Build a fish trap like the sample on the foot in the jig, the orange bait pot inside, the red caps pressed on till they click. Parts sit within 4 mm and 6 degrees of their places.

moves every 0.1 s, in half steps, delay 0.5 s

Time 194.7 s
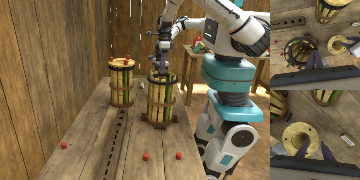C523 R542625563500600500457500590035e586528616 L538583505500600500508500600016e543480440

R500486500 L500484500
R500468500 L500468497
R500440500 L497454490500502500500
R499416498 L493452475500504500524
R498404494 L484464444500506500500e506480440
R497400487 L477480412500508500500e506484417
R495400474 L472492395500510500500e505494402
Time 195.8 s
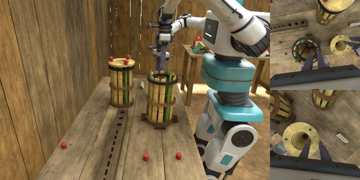C523 R542605562499600500457500590035e590522618 L535573496500600500512500599021e545475425

R488410449e457448467 L473536400498510501500
R488410449e459450463 L476552407499510498500e500558419
R488412446e459450461 L476566417499510498500e495584418
R486416440e459448453 L478578423498510501500e495590428
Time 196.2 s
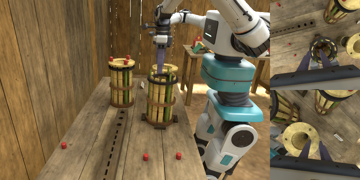C523 R540581553499600500457499590035e583514614 L528573470500600500520500598040e547477403

R486422433 L481584429498510501500e501584439
R484438421 L482586431498510501500e507582447
R482460411 L480586432498510501500e513578452
R478486403 L480584432500510503500e520570457
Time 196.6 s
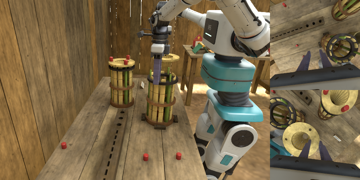C523 R538564543500600500457499590035e574502606 L523581452501600501527499596040e548489385

R480510402 L481586433501510502500e522562463
R482542415 L481586433500510500500e519560473
R485568431 L481584433498510501500e517552479
R489584460 L482582438498510501500e512540486
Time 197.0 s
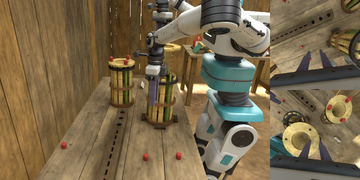C523 R534548524500600501457499590035e563492592 L519602435501600500535500594040e550507372

R495584481e485518497 L484576444498508501500e510538490
R499566496e486528501 L490560465500506500500e508536494
R500542500 L495540484
R501520502 L498520494500500503500
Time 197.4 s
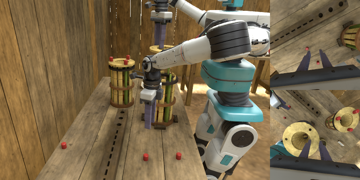C523 R530556506500600501457499590035e553492577 L515621420500600500542500591040e554520366

hold
hold
hold
hold
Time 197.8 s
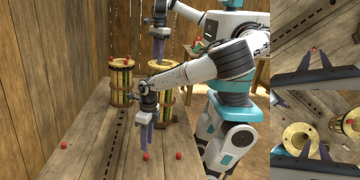C523 R530570503500600500457499590035e549497575 L512634411501600500547499589040e555527365

hold
hold
R500508500
R500516500 L500502500
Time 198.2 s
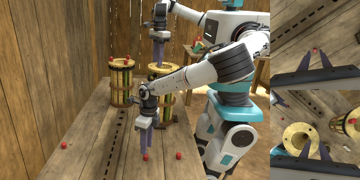C523 R530571503500600500457500590035e549498576 L512635411500600500546500589040e556528364

R500522500 L500510500
R500522500 L502522499
R502520499 L500538497
R502520499 L500546497
R500520500 L500540500
R500516500 L500528500
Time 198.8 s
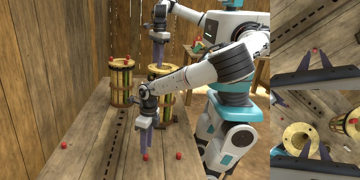C523 R530574503500600500457500590035e548499576 L512636411500600500546500589040e555528365

R500508500 L500514500
hold
hold
R500500500500500500515 L500500500500500500472
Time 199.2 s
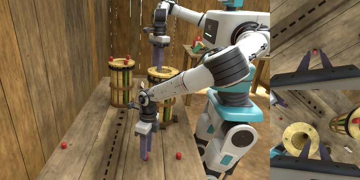C523 R530578503500600500457500590035e548502575 L513644411500600500546500589040e553532367

hold
hold
hold
hold
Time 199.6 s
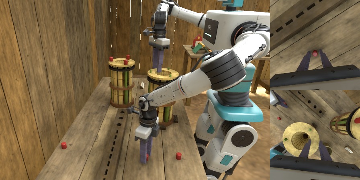C523 R530580503499600500457499590035e547502575 L513646411500600500546500589040e553533367

hold
hold
hold
R500484500 L500484500
R500468503 L500464500
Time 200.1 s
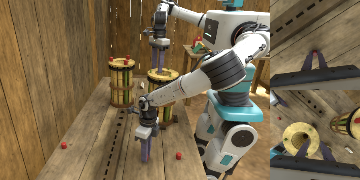C523 R530580503500600500457499590050e547502575 L512646411500600500546500589021e553533367

R501456514 L502436503
R504454532e524476527 L505410509e518460481
R507464565e537484555 L509396521e516456485
R509476594e551500579 L516396531e513460490
R510484608e562508586 L521400544
R512488610 L526406553
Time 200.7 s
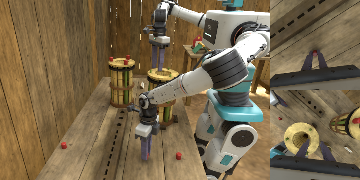C523 R530574504500600500457500590050e549500577 L513639411499600500546500589021e555530365

R510492608 L530414562
R510492608 L534422570
R510492611 L536428576
R509490609 L540432581e463462541
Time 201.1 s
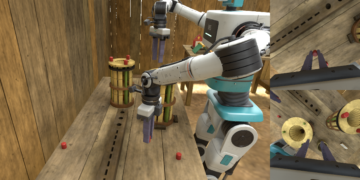C523 R532568523499600500457500590050e560499592 L516616418499600500546500589021e559521362

R509492604 L539436583e459460549
R511492595 L539436583e460458553
R508494572 L539436583e462456559
R504496545 L539438583e466454564
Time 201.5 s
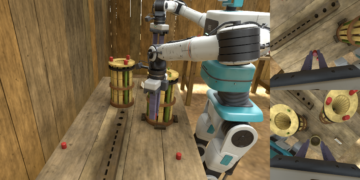C523 R534566543499600500457500590050e576505609 L522600430499600500546501589021e554514366

R500498520 L539438583
R499500506 L539438583
L537444577
L534456567
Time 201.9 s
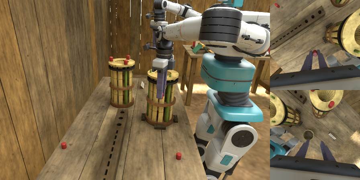C523 R536564566499600500457500590050e590510617 L531584451499600499546501589021e546505378

L523482546
L511506524
L503510510
hold
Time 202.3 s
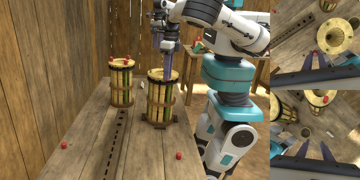C523 R536564569500600500457500590050e592511617 L539572466499600499546501589021e540495394

hold
hold
hold
hold
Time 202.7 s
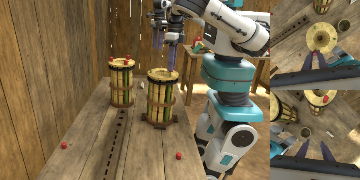C523 R536564569500600500457499590050e592511617 L543570475500600500546500589021e538493401

hold
L499508498
L499516498
L500522500e498502504
L500522500
L500518500
L502514499
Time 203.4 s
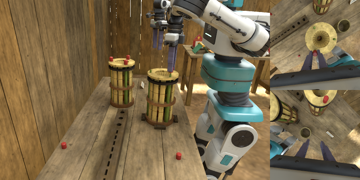C523 R536564569500600500457499590050e592511617 L543570475500600500546500589021e538494401

L500508500
hold
hold
hold
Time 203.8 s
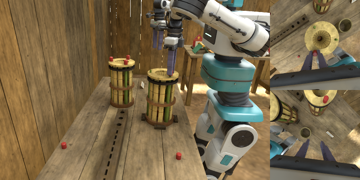C523 R536564569500600500457499590050e592511617 L543575475500600500546500589021e537495401

L500500500500500500510
hold
hold
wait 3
L500494500
